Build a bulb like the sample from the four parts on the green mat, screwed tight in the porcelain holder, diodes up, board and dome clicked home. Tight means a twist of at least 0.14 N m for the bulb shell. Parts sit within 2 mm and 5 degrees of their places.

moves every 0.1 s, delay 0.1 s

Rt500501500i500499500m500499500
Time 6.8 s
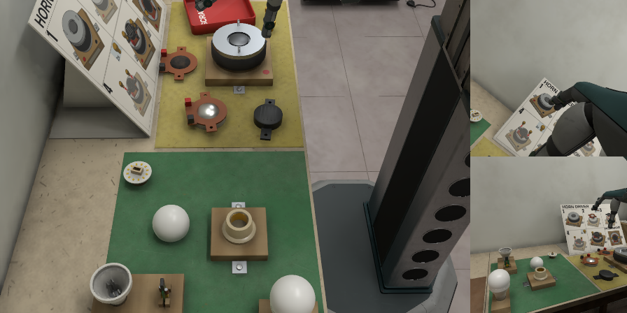C551 R500624424453588495412453501096t515488623i521606624m504606625e486528428

R496502499498501500500t500505501i500495501m500495500
R489505496495501500500t500504501i500495501
R479510491492501499500t500504501i500497501m501500500
R471515484488501499500i500499500m500498500
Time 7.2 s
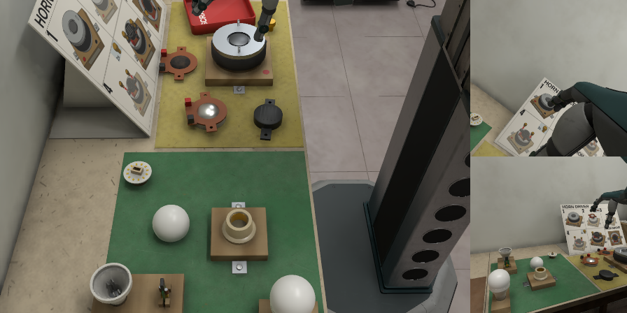C551 R496626423453588491411454504095t515492624i521601625m504602625e486528427

R467517474485500499500
R466518463484497498500
R470517454485495497500
R475516449485494497500
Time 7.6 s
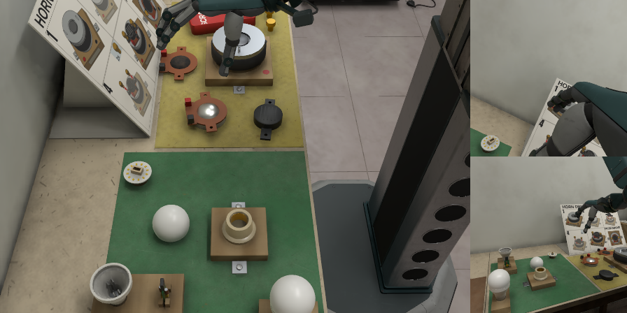C551 R483633411455586474411457512092t515494624i521600625m504601625e487525418

R480515447486494496500
R485515445487493495500
R488515443488493495500
R491515442488493495500
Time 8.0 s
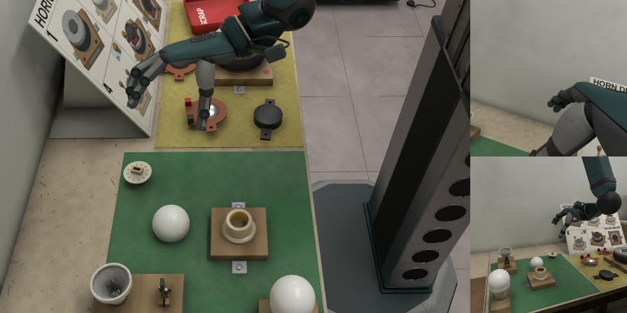C551 R474641384465579450407466511092t515494624i521600625m504601625e491526402

R492514442487494494500
R493515442487496493500
R489517445486498492500
R483519448485501490500
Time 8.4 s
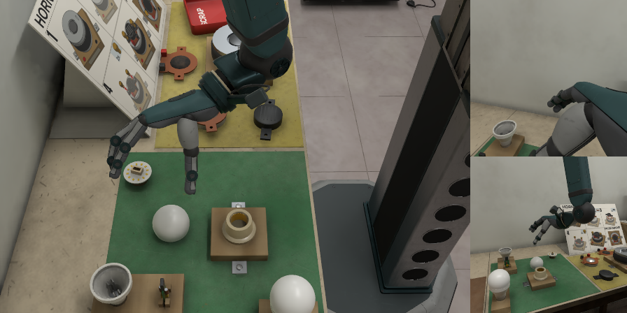C551 R470648358477570433403478510092t515494624i521600625m504601625e499531388

R476519457486503490500
R471518470487506491500
R473514481489506492500
R480509489493505494500
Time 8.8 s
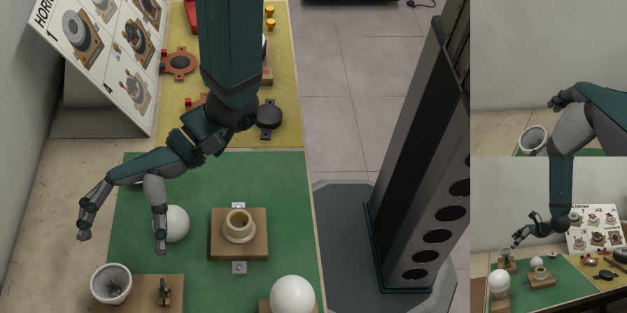C551 R460655340482557420402495518092t515494624i521600625m504601625e504540383

R488506496496503497500
hold
R498500502
hold
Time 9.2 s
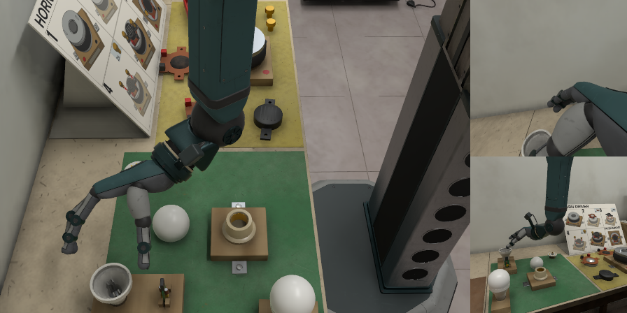C551 R456657337482554418402500522092t515494624i521600625m504601625e506545384

hold
hold
R500508496t500505500i500494500m500495500
R499516492500499500500
R499519490500499500500t500504500i500495500m500495500
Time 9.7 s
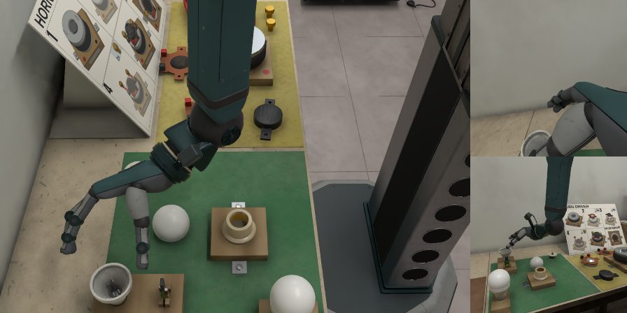C551 R455659337482554418402500522089t515495625i521598625m504599625e506546385

R498517491500499500500i500499500m500499500
R499510495t500508501i500494501m500497500
Rt500502500i500498500m500497500
R499500501t500510501i500493501m500496500
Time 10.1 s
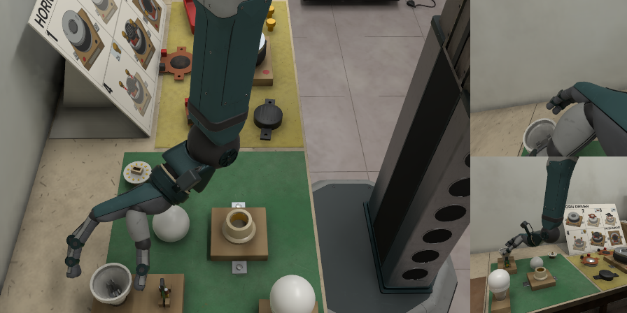C551 R455665333483554417402500520080t515499625i521594625m504595625e510554386

Rt500497500i500502500m500499500
Rt500498499
Rt500496499
hold
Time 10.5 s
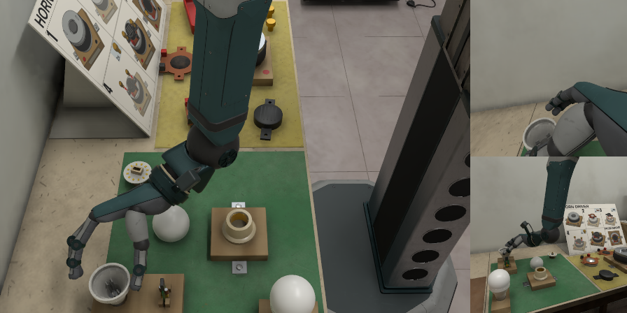C551 R455666333483554417402500520072t515504625i521590626m504592625e510554386

hold
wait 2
R501499500e496498497
Re494497495
Re493497495
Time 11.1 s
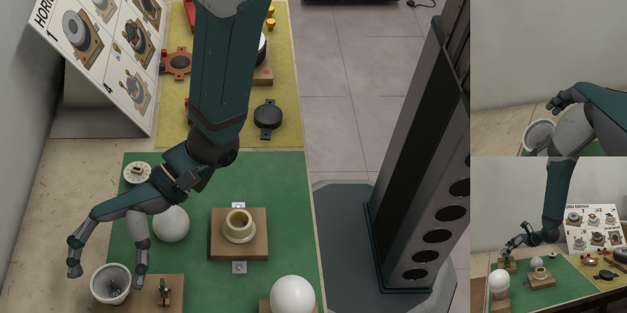C551 R455665333483554417402500520076t515502625i521592626m504592625e509554385

Re494498495
R500500500e496499497
Re491497493
Re492497494
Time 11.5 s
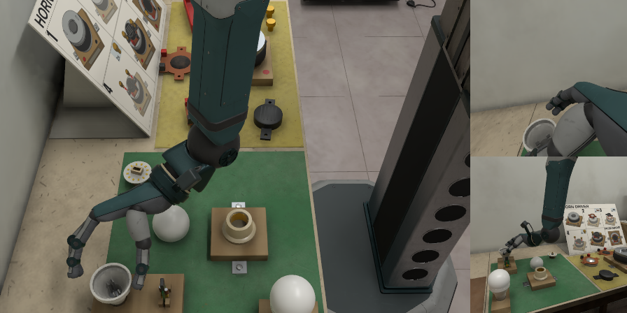C551 R455665333483554417402500520076t515502625i521592626m504592625e508554385

Re495498496
Re495499496
Re495499496
Re494499496
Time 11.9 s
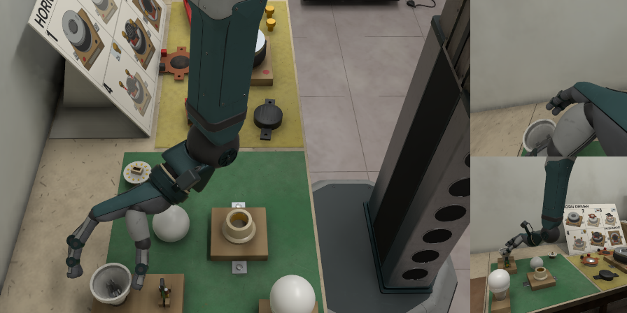C551 R455665333483554417402500520076t515502625i521592626m504592625e508553384

Re494498496
Re494498496
Re494498496
Re494498496
Re494498496
Re494498496
Re494498496
Re494498496
Re494498496
Re494498496
Re494498496
Re494498496
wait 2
R500505497500499500500
R499510494
R499507496
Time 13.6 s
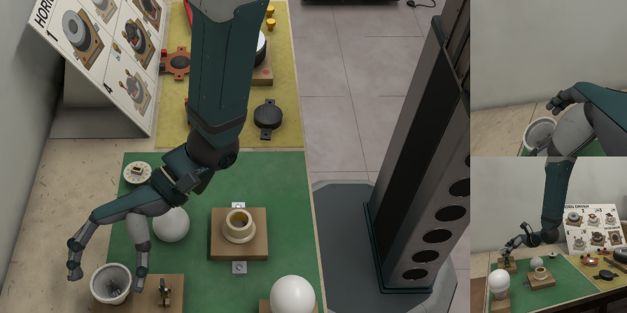C551 R455666332484554417402500520076t515502625i521592626m504592625e508555384

hold
hold
Rt500504500i500497500m500495500
R500500500
Rt500504500m500495500
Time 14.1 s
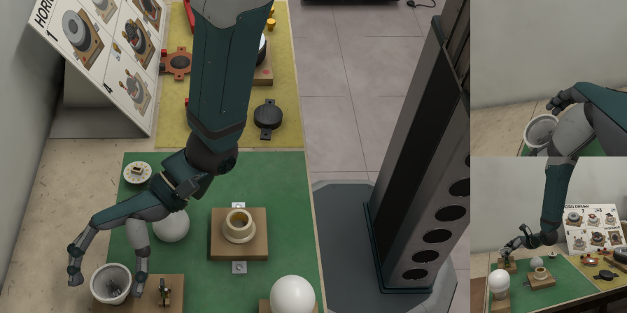C551 R455668331484554417402500519072t515503625i521591626m504590625e510557385

Rt500504500i500497500m500495500
Rt500504500m500495500
Rt500504500i500497500m500495500
Rt500504500i500497500m500495500
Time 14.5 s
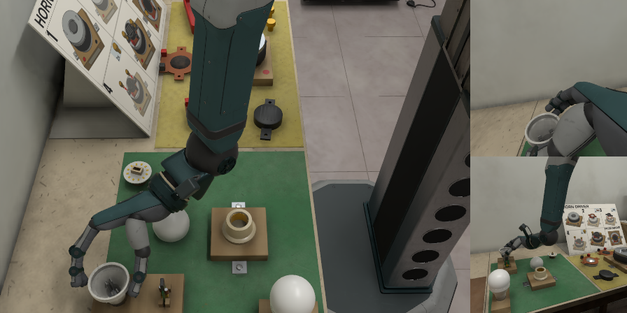C551 R455668331484554417402500519063t515508625i521587626m504584625e510557385

Rt500504500m500495500
Rt500504500i500497500m500495500
Rt500504500i500497500m500495500
Rt500504500i500497500m500495500
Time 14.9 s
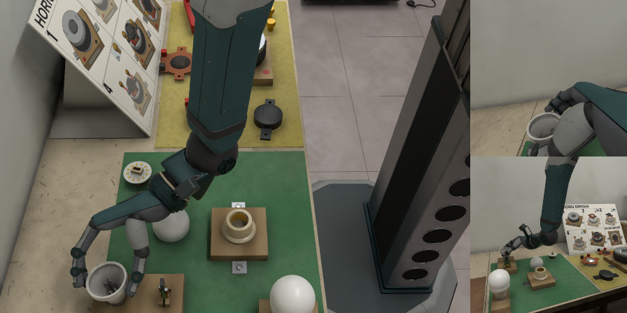C551 R455668331484554417402500519054t515512625i521584626m504578625e510557385

Rt500504500i500496500m500495500
Rt500499500i500496500m500500499
Ri500495500m500501500
Ri500494500
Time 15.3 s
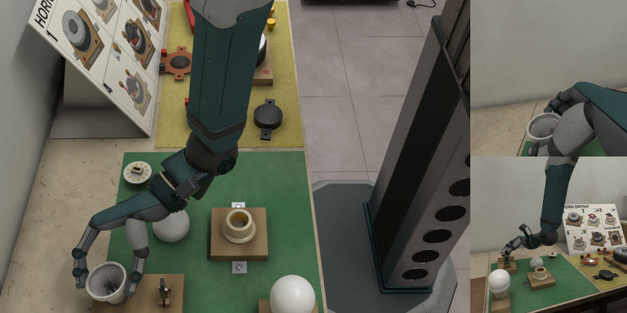C551 R455668331484554417402500519050t515513625i521580626m504576625e510557385

Ri500498500
Rt500506499i500498499m500498499
Rt501512499i500495499m500496499
R500498500t501515499i500492499m500495499
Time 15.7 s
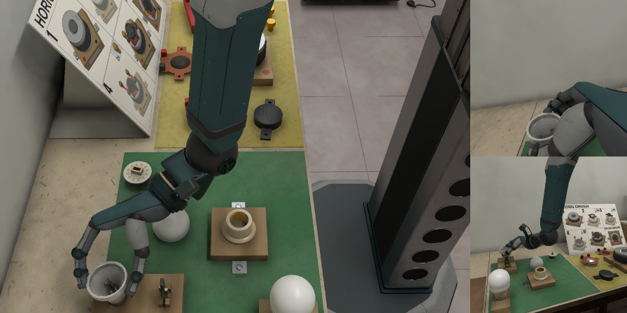C551 R455668331484554417402500519049t515513624i521578626m504576625e510557385

R500491500t501513499i500491499
R501483501t501513498i500489498m500494499
R509476506
R519473512
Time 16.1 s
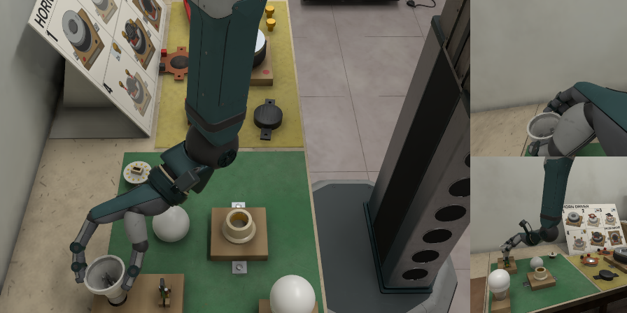C551 R455664332484554417402500519046t516516624i521578625m504575625e508553383

R532479519500499500500i499490499m500496499
R543488525
R548492528500499500500
R548492528500498500500
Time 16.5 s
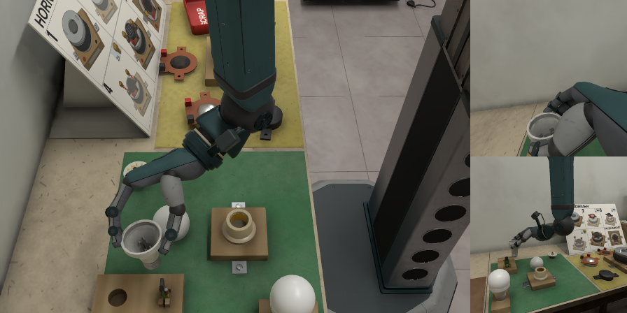C551 R470655342485554417402500518045t516515624i521577625m504574625e505541381

R548493528
R548493528499498500500
R545494526
R538497522
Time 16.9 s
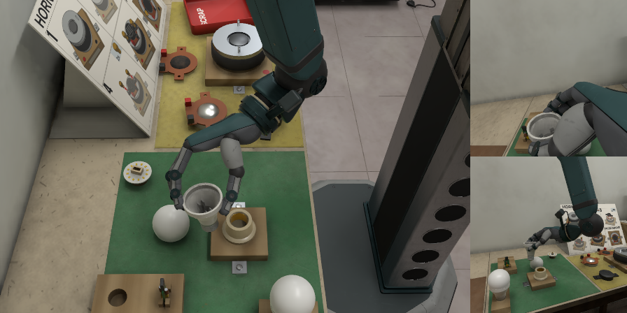C551 R490651355486554417401500517045t516515624i521577626m504574625e506540379

R525504514500499500500
R512510506500499500500
R505509501
hold
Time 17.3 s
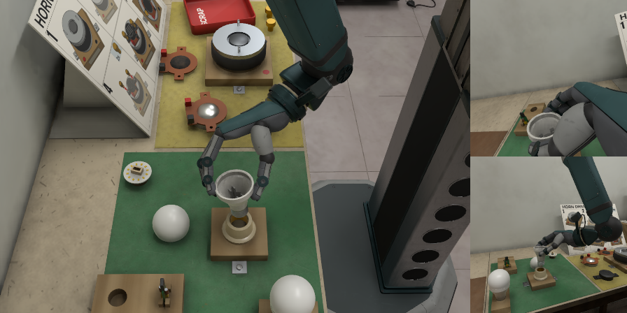C551 R499653360487554417401500515045t516515624i521577626m504574625e508545379

hold
hold
R502503499502497505500
R503506497504494510500
R503508497504495509500
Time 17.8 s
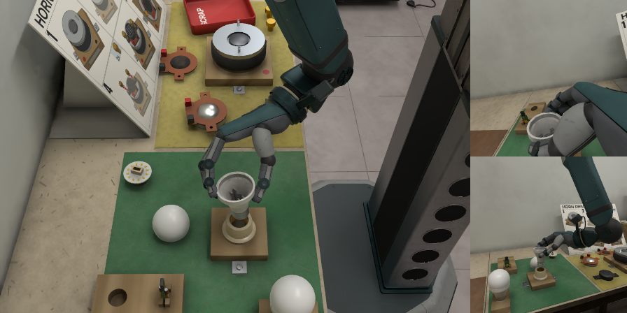C551 R499654360487554417401499515045t516515624i521577626m504574625e508547379

R502509499503497506500
R501510500
R501510500
R500506500
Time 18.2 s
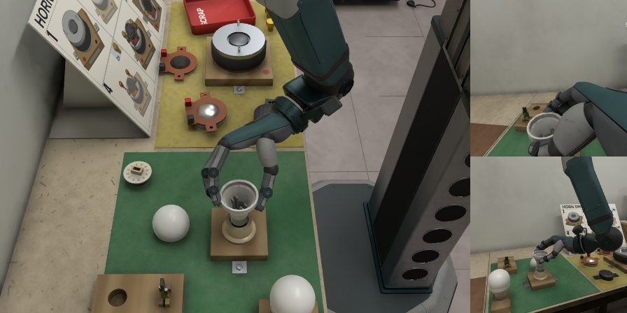C551 R501658359486557419401487508045t516515624i521577626m504574625e511552380

hold
Rt499513499
R500501500
Rt499510499i499492499
Rt500503500i500497500m500499500
R500500500t500499500i500501500m500501500
Rt500497500i500503500m500503500
R500500500502500499500t500495500i500505500m500505500
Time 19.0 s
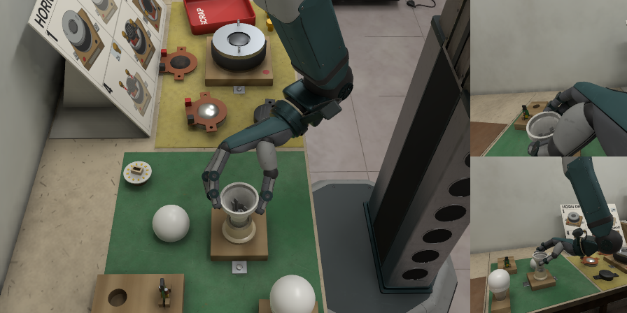C551 R501659359486557419401487508047t516515624i522578626m504574625e511553380

R499500498510498495500t500487500i500512500m500515500
R498501497520495490500t500491500i500510500
R497501495531490484500t499495500i500506500
R497501494539485479500
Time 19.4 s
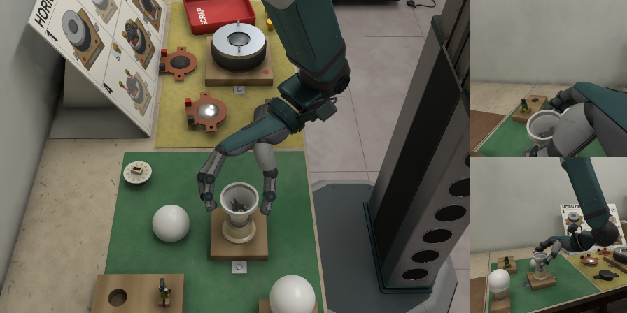C551 R500660359491566425400491504065t516506625i522587626m504584625e509545378

R498500494540480478500
R499499495538475478500
R498498496534467482500
R498498496528458487500
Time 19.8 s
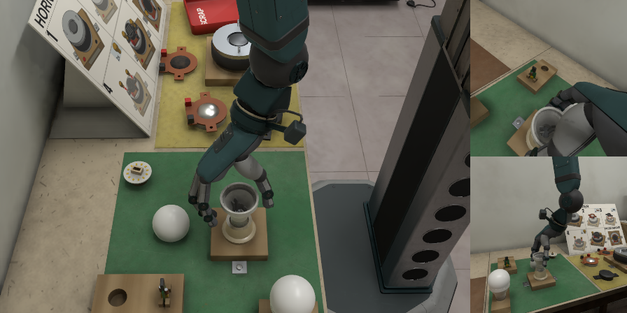C551 R501662358532593481406529480071t515504624i522590626m504590625e507518374

R499498496520451493500
R500499497512448498500
R502500498508446500500
R503500499506446501500
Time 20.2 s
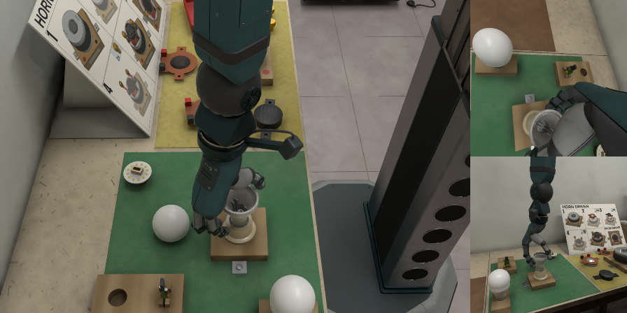C551 R501662359534586537441550437071t515504625i522590626m504590625e509515372

R503500499505445501500
R502500500504445501500
R503500501504445501500
R503500502504446501500
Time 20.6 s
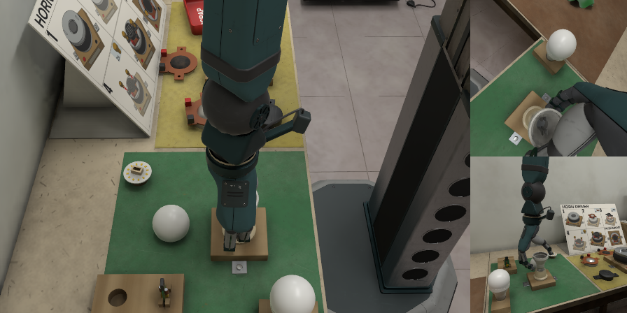C551 R500661359491583556504556417071t515504625i522590626m504590625e513515368

R502500502504447500500
R501500502503447500500
R501500502503448500500
R501500503503450499500
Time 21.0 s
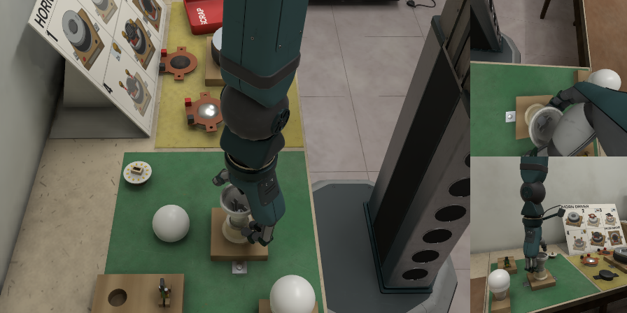C551 R500661359455580540556560443071t515504625i522590626m504590625e516515365

R500500502502459499500
R500500502501471499500
R500500501501484500500
hold
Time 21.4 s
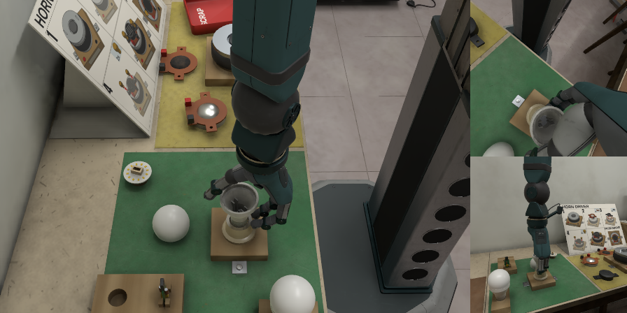C551 R500661359440580503580560496071t515504625i522590626m504590625e516515365

hold
Rt500504500i500497500m500495500
R500500500500500500500t500505500
Ri500497500m500495500
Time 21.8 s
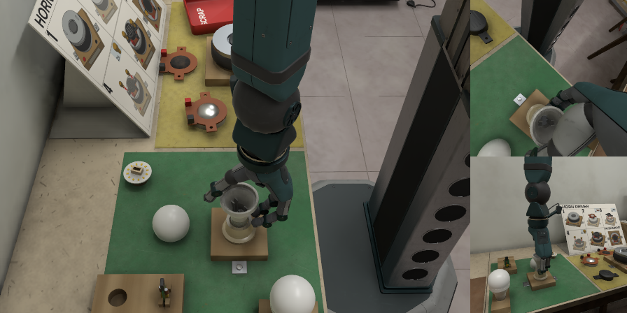C551 R500662359440580500580560500071t515504625i522590626m504590625e516515365

Rt500504500i500497500m500495500
Rt500504500i500497500m500495500
Rt500504500i500497500m500495500
Rt500504500i500497500m500495500
